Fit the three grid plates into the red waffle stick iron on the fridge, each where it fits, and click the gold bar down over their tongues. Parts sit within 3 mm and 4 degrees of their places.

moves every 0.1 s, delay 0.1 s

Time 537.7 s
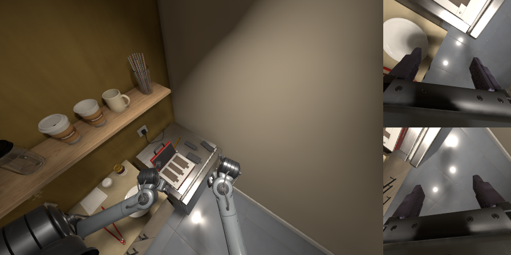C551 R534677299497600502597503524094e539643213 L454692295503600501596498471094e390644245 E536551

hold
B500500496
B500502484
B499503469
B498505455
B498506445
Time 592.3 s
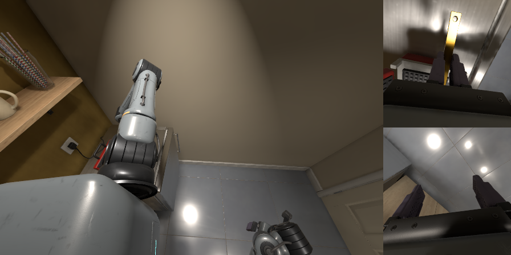C550 R573679249499600504584503445094e513645187 L411691376500599514600500500015e454562371 E583550

L512502449500503500500
L508504454
L504506461499501500500
L501505475
L501503489
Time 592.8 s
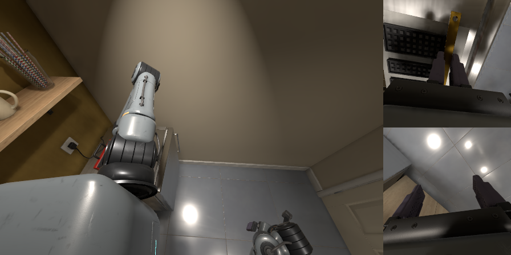C550 R573678249499600504584503445094e513645187 L416693350501599514600500495015e453566371 E583550

L500501497
hold
hold
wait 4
L500501500
L500502500
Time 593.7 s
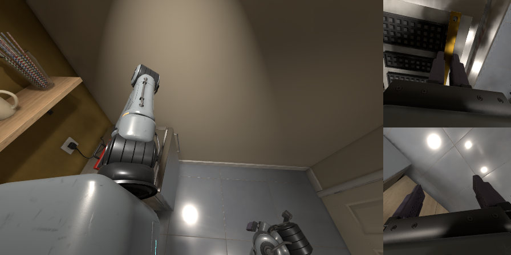C550 R573678249499600504584503445094e513645187 L417694347501599513600500495015e452568371 E583550

L500504500
L500505500501500499500
L500506499
L499507499
L501507500
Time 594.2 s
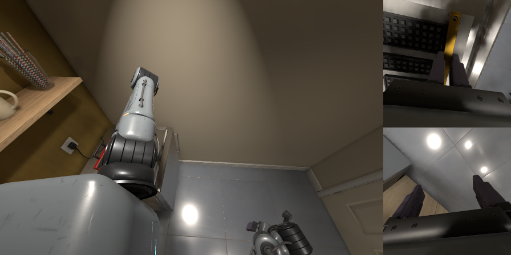C550 R573678249499600504584503445094e513645187 L417697347502599514600499495015e450570371 E583550

L500505500
L500504500
L500503501
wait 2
L500502500
L500503500
L500505500
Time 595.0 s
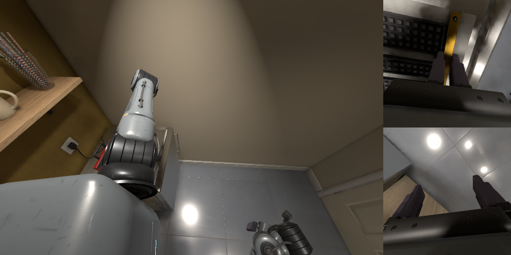C550 R573679249499600504584503445094e513645187 L417699347502599514600499495015e450572371 E583550

L500507500
L501509500
L501510500
L500510501
L500511501
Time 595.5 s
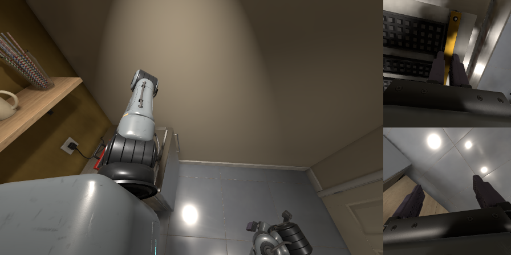C549 R573679249499600504584503445094e513645187 L417700347502599514600499495016e449573371 E583550

hold
hold
L500509501
L500507501
L500504501
L500501501
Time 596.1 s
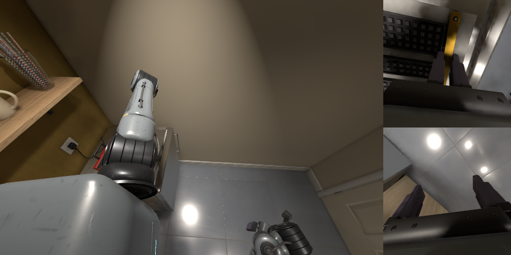C549 R573679249499600504584503445094e513645187 L417700347502599514600499495015e449573371 E583550

L500500501
L500498501
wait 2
L500498501500500501515
hold
L500499501500500500500
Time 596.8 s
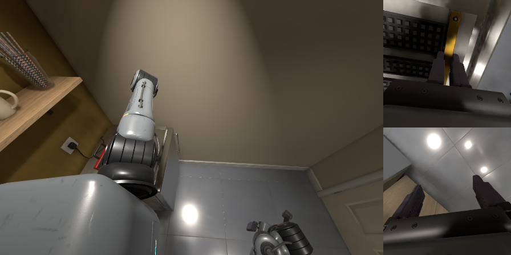C550 R573678249499600504584503445094e513645187 L417700347501599514600499495015e449572371 E583550

hold
L500499500
hold
hold
hold
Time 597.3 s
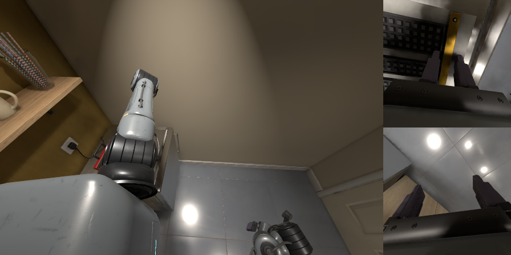C550 R573678249499600504584503445094e513645187 L417700347501599514600499495030e450572371 E583550

L501493500
L502485499
L508476498
L516470496500500500520
L528468493
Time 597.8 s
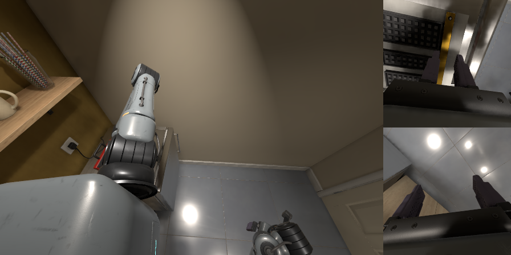C550 R573678249499600504584503445094e513645187 L419691346501599514600499495030e452567371 E583550

L537470491
L540473490
L537477490
L527484493
L517490496
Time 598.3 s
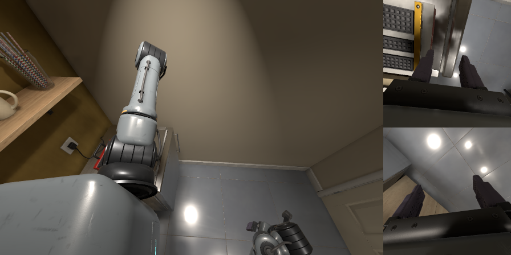C550 R573678249499600504584503445094e513645187 L438676341501599514600499495050e463547368 E583550

L508495498
hold
hold
hold
hold
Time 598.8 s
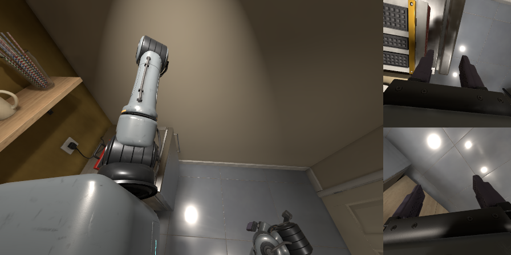C550 R573678249499600504584503445094e513645187 L441674341501599514600499495050e465543367 E583550

hold
hold
hold
hold
hold
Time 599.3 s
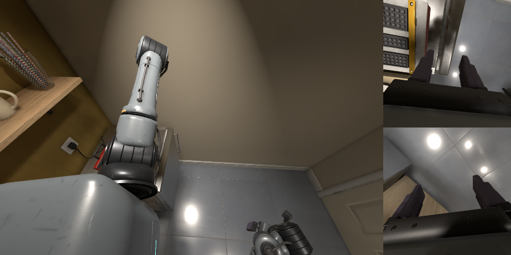C550 R573678249499600504584503445094e513645187 L441675341501599514600499495050e465543367 E583550

done
